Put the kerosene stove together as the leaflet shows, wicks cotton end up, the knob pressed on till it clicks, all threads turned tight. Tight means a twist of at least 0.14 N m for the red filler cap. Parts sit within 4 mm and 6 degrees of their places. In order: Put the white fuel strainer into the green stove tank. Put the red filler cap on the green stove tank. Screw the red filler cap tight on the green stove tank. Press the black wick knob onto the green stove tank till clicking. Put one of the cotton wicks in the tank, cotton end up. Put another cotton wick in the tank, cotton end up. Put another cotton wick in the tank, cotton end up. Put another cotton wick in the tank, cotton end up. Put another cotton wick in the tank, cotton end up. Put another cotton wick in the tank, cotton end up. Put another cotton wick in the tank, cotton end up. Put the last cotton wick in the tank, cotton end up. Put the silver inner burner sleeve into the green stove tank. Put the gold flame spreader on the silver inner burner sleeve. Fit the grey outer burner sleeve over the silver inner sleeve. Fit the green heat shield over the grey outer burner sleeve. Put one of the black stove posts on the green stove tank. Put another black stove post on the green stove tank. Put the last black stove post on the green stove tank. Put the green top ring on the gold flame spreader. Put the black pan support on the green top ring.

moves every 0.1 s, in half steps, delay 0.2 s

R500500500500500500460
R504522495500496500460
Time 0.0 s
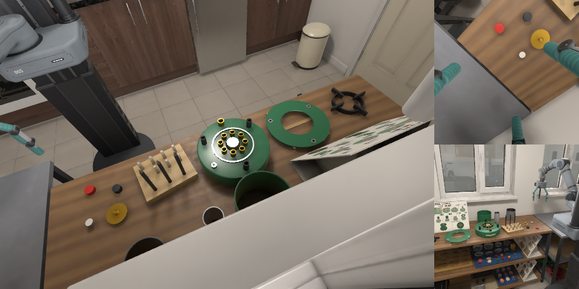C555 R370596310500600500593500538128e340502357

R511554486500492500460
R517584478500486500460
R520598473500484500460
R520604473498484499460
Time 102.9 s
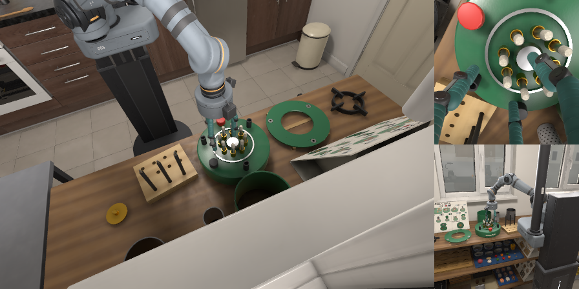C555 R488642358500600500598500518082e449533384

R497442473497502498500
R493460435491504496500
R491482404488506493500
R493496392487508490500
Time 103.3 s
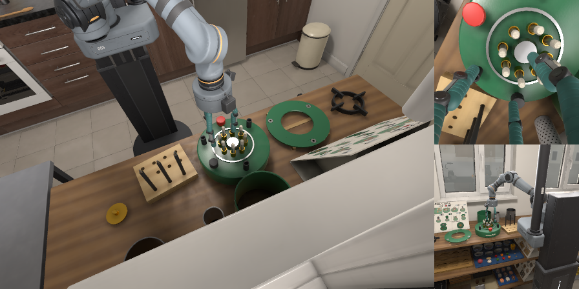C555 R488633355501600499598499518082e447528384

R491500391487508490500
R490500393484508491500
R493500392484506491500
R493500392486506489500
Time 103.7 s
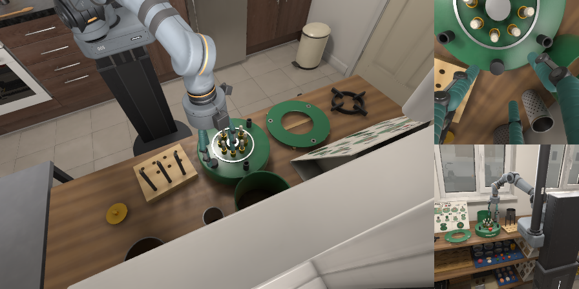C555 R486631334506599490599495513082e442532377

R491502391486506489500
R493502392484508488500
R494500401486506489500
R496500415487506490500
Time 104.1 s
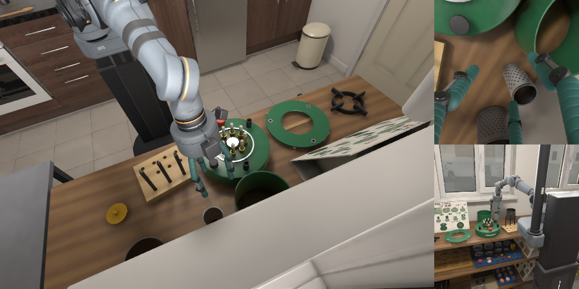C555 R484631310512597480599489509082e439540368

R498500439490504493500
R501500471
hold
hold
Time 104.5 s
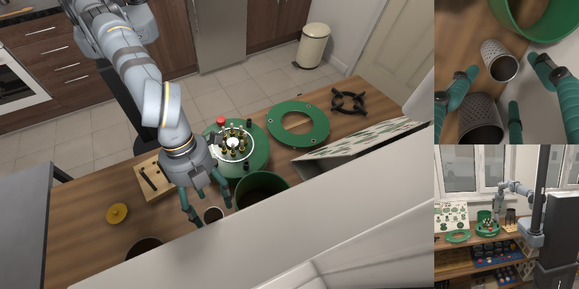C555 R482631293517594472598483505082e438553363

hold
R502512497
R504526498
R503540500
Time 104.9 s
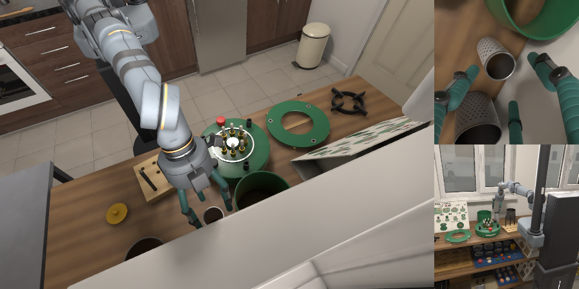C555 R483631292518594471598483505082e438554362

R503544500
R500542497
R501532498
R500518500
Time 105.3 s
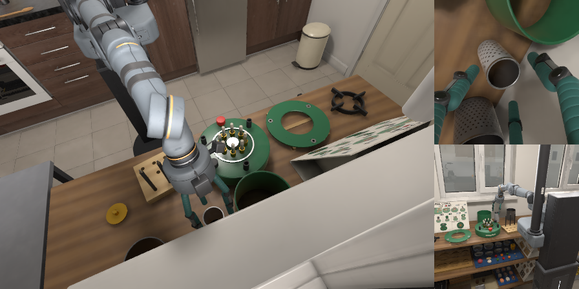C555 R483638292518594471598483505082e439560362

R500506500
hold
hold
R501500498498500499470
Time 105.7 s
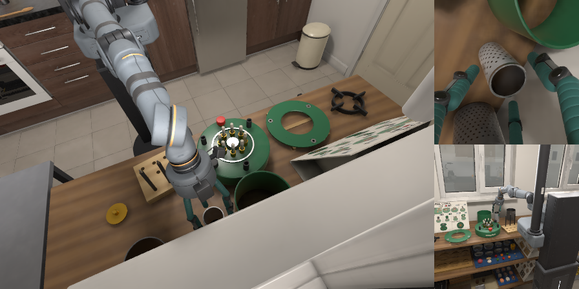C555 R483643292518594471598483505082e439565363

hold
R497500500500500500500
hold
R502500501
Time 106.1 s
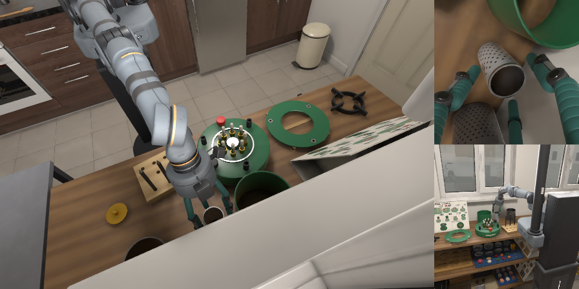C555 R483643292518594470598483505075e439563362

hold
hold
hold
R498480503500502500500
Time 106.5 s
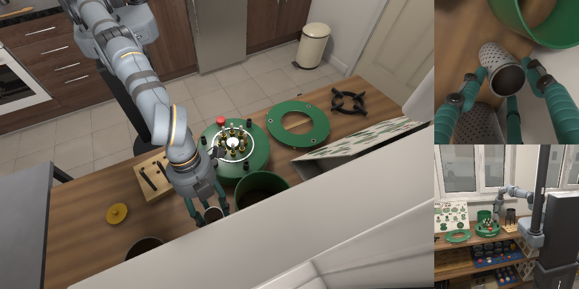C555 R483643292518594471598483506060e439563362

R494446511e486428499
R491416523500504500500e477404508
R489406542502506501500e478394523
R499412562503506500500e483392537
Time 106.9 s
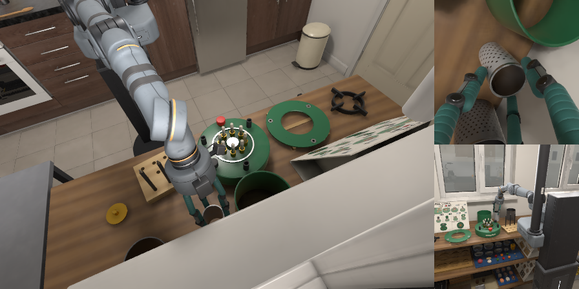C555 R483638292518594470598483505059e437556362

R513426580502506501500
R521440593502506501500
R526450599503506502500
R528456600503506502500
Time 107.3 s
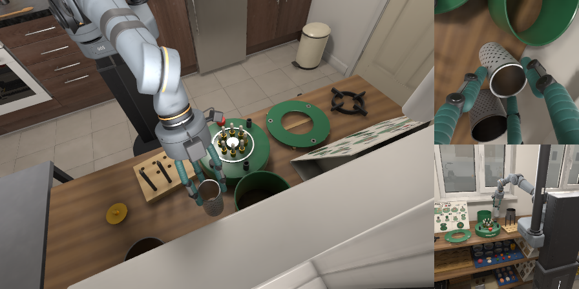C555 R482622302517593469598482501059e433533370

R529462601502506501500
R531466603502508501500
R533466604502508501500
R534468605502506501500
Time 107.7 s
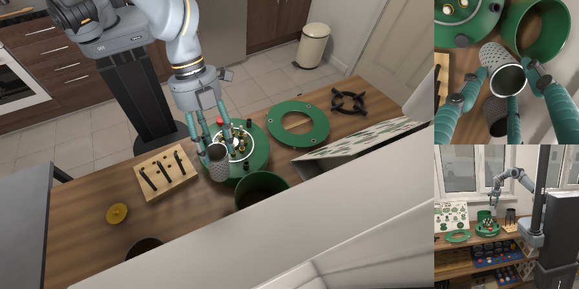C555 R489610326515594468598482496059e434519383

R534472605502506501500
R529490591502506501500
R522518571502506501500
R513528542
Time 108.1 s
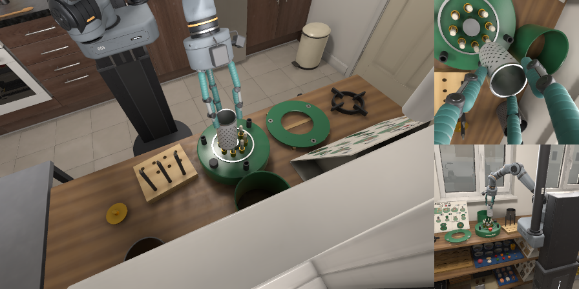C555 R496603348514594468598482491059e437511396

R505518516
hold
hold
R500498500
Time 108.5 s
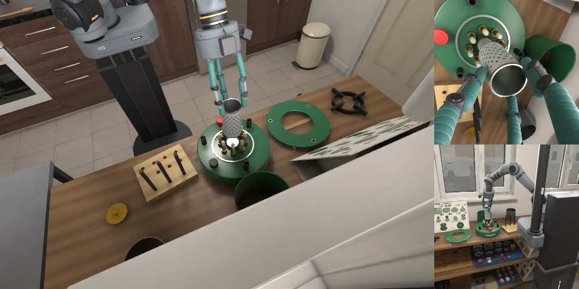C555 R499606358512594468598483488059e440511401

R502506501
R500518503
R500530503
R499542502
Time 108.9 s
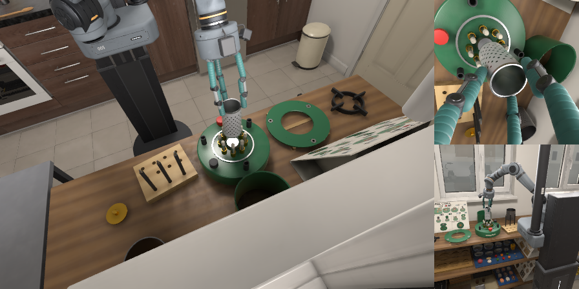C555 R499607358512594468598483488059e440512401

R500550500
R500552500
R500546500
R500538500
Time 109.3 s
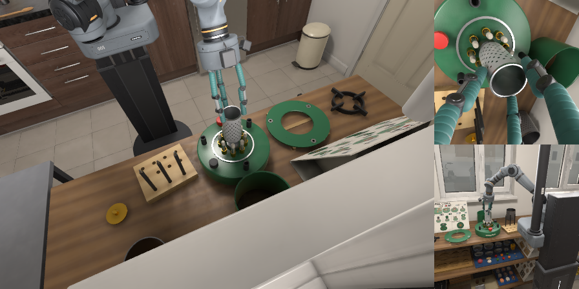C555 R499616358512594468598483488059e443515400

R500532500
R500528500
R500520500
R500510500
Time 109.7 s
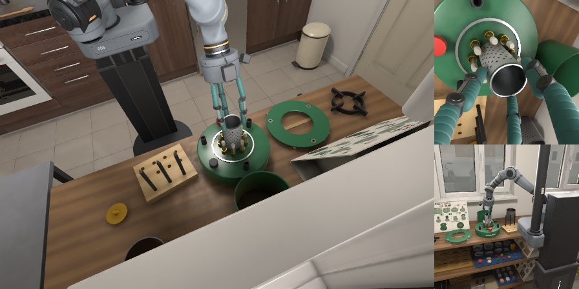C555 R499625358512594468598483488059e446520399

hold
hold
R500504500500500500514
hold
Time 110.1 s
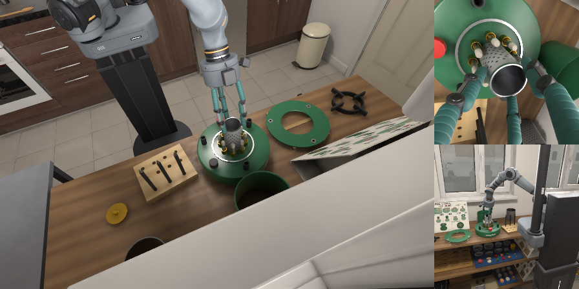C555 R499627358513594468598483488059e446521399

hold
hold
hold
hold
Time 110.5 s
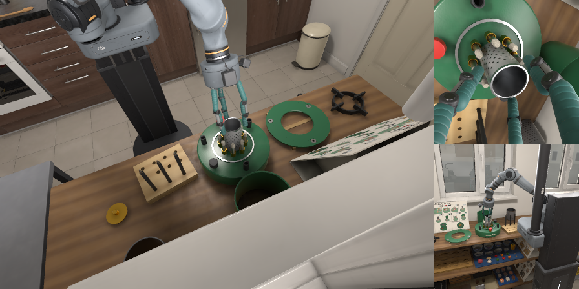C555 R499627358512594468598483488070e446522399

R500486500
R500460500
R499446502
R499448502
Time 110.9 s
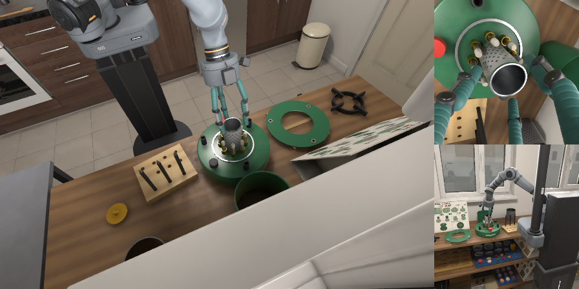C555 R499625358513594468598483489074e446521399

R500464500
R501482498
hold
hold
